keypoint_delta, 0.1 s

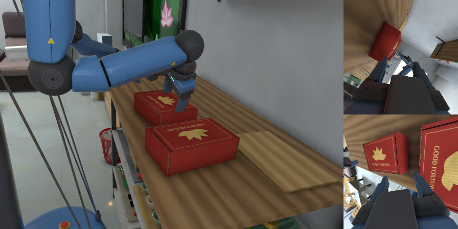R 28 283 785, -10 83 55, 51 51 -69, 70. L -120 302 1150, 65 14 -74, 33 -94 11, 70. Base. Camera 431, 3 39 92, 100 -7 0

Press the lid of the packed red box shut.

done
